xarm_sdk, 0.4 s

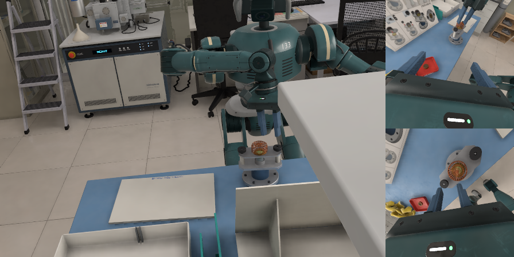R 525 -93 156, 20 5 -98, -62 -76 -17, 34. L 463 207 205, 32 -83 -46, -94 -34 -4, 110. Camera 1476 -317 719, -88 0 -48, 6 99 -10
right.set_servo_cartesian([525.1, -93.3, 155.8, -170.0, -7.0, -40.5])
right.set_gripper_position(264)
left.set_servo_cartesian([463.4, 206.6, 204.9, -175.6, -62.4, -73.9])
left.set_gripper_position(850)

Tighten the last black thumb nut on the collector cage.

right.set_servo_cartesian([480.6, -128.5, 168.0, -164.6, -35.7, -13.2])
right.set_gripper_position(712)
left.set_servo_cartesian([463.2, 206.1, 205.2, -175.6, -62.3, -73.9])
